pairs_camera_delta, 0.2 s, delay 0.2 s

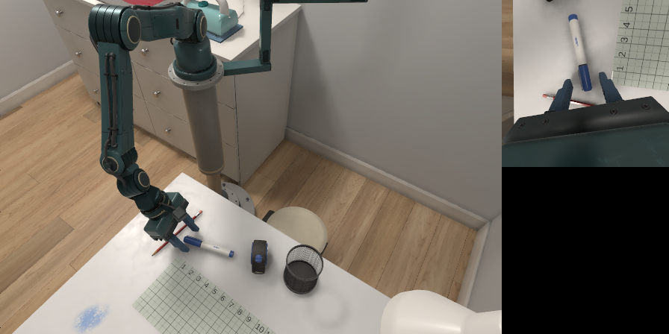R -159 181 834, 43 67 61, -32 74 -59, 50. Camera 789, -1 -63 -78

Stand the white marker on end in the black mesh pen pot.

position x=+1 y=+4 z=+4
